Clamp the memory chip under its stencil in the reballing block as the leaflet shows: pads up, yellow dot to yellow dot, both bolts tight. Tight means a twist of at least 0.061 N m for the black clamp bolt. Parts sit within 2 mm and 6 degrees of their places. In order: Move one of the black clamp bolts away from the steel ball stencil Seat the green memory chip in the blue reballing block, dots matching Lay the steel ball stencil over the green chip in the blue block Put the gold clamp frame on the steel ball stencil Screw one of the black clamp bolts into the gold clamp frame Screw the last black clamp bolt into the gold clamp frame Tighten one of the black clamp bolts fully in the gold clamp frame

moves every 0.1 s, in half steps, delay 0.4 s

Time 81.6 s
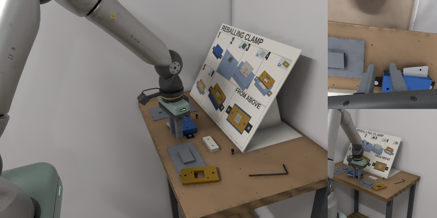C528 R499617425500600502455498589025e441497391

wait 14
R498522490
R498522490494500501500
hold
hold
hold
hold
hold
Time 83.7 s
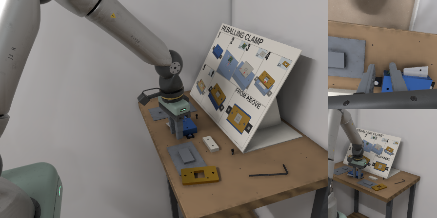C528 R499617425501600503454498589025e441497391

hold
hold
hold
hold
hold
hold
hold
hold
hold
hold
hold
hold
hold
R498522490
hold
R498522490494500501500
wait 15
R498522490
hold
hold
R498522490494498501500
hold
hold
hold
hold
hold
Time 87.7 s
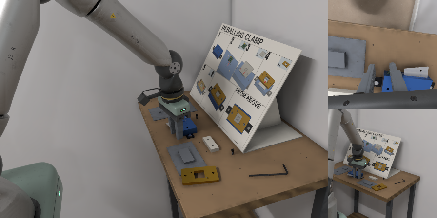C528 R499617425501600503453498588025e441497390

hold
hold
hold
hold
hold
hold
hold
hold
hold
hold
hold
R498522490
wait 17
R498522490
hold
hold
hold
hold
R500522490
hold
hold
R500522490492500502500
R502522489
R502522489494500501500
hold
R502522489494500501500
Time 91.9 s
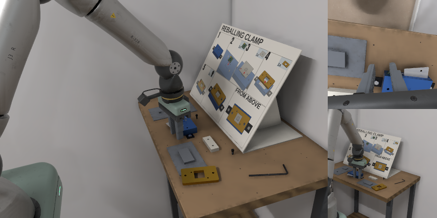C528 R499617425501600503453498588026e441497390

hold
hold
hold
hold
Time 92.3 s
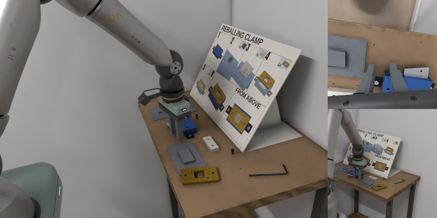C528 R499617425500600502452498588026e441497390

hold
hold
hold
hold
hold
hold
hold
hold
hold
hold
hold
hold
hold
hold
hold
hold
hold
hold
R500522490494500501500
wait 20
R500522490
hold
hold
R502522489
hold
R502522489494500499500
hold
hold
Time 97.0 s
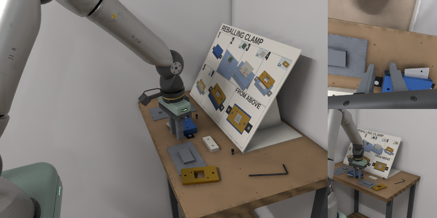C528 R499617424500600503451498587026e441497390

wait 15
R502522489494500501500
hold
hold
hold
hold
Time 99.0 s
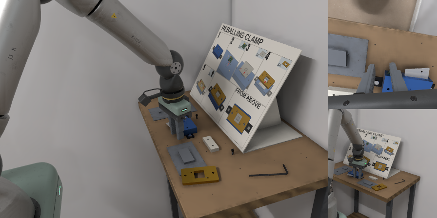C528 R499617424500600502450498587026e442497390

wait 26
R502522489
hold
R502522489494500501500
hold
hold
hold
hold
hold
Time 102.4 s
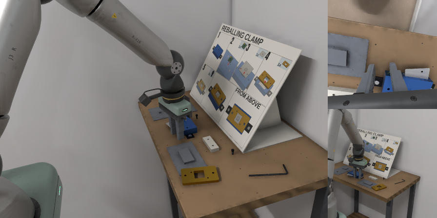C528 R499617424500600503450498586026e442497390

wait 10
R502522489494500499500
hold
hold
hold
hold
hold
hold
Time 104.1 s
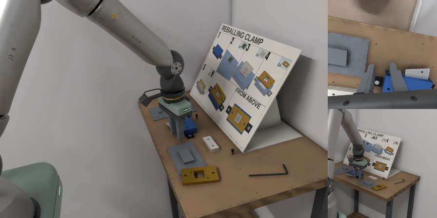C528 R499617424500600503449498586026e442497390

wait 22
R502522489494500501500
hold
hold
hold
hold
hold
hold
hold
hold
hold
hold
hold
hold
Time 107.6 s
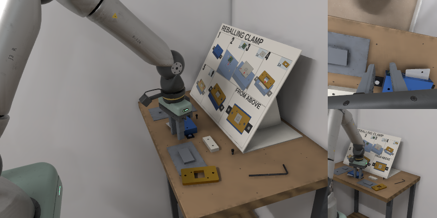C528 R500617424500600503449498586026e442497389

hold
hold
hold
hold
hold
hold
hold
hold
hold
hold
hold
R502522489494500499500
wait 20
R502522489494500501500
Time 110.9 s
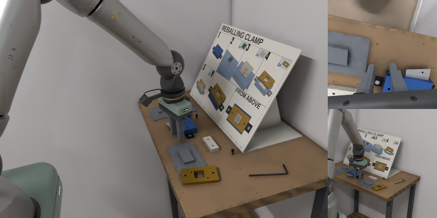C528 R500617424500600503448498585026e442497389

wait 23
R502522489
hold
hold
hold
hold
R502522489494500499500
hold
hold
hold
hold
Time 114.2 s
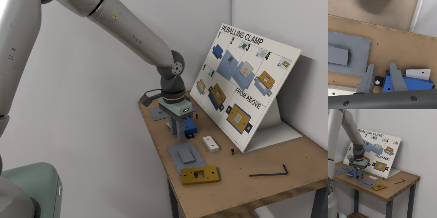C528 R500617424500600503447498585026e442497389

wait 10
R502522489494500501500
hold
hold
hold
hold
hold
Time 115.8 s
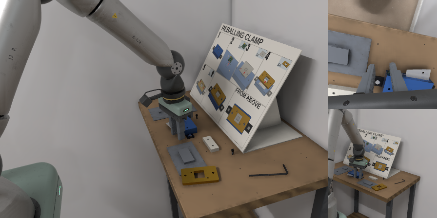C528 R500617424500600503447498585026e442497389

hold
hold
hold
hold
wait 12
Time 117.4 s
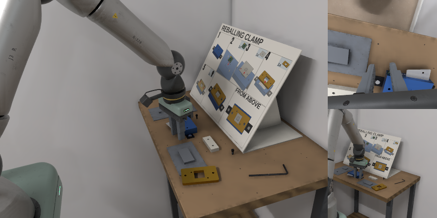C528 R500617424500600503447498585026e442497389

hold
hold
hold
hold
hold
hold
hold
hold
R502522489494500499500
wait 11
R502522489494500501500
hold
hold
hold
hold
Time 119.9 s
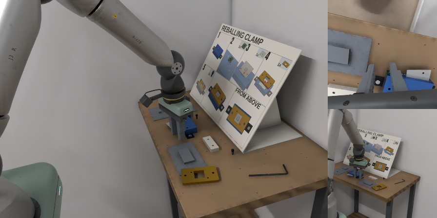C528 R500617424500600503446498584026e442497389

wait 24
R502522489
hold
hold
hold
R502522489494500499500
hold
hold
hold
hold
hold
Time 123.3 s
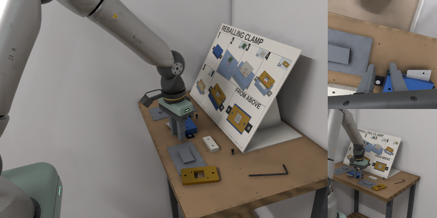C528 R500617423500600503445498584026e442497389

hold
hold
hold
hold
hold
hold
hold
hold
R502522489494500501500
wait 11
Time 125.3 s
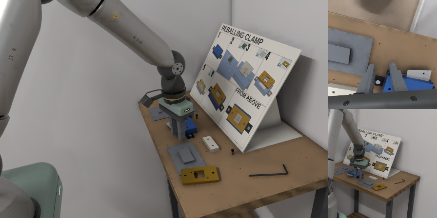C528 R500617423500600503445498583026e442497389

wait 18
R502522489
R502522489494500499500
hold
hold
hold
hold
hold
hold
hold
R502522489494500501500
hold
hold
hold
hold
hold
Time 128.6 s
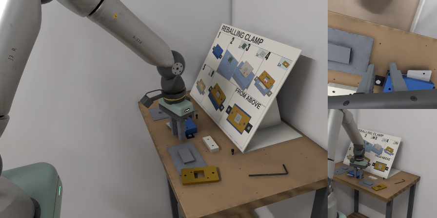C528 R500617423500600503444498583026e443497389

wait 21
R502522489494500499500
hold
hold
hold
hold
hold
hold
hold
hold
hold
hold
hold
hold
hold
hold
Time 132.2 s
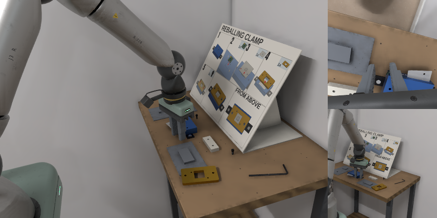C528 R500617423500600503443498582026e443497389

hold
R502522489494500501500
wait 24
R502522489494500499500
hold
hold
hold
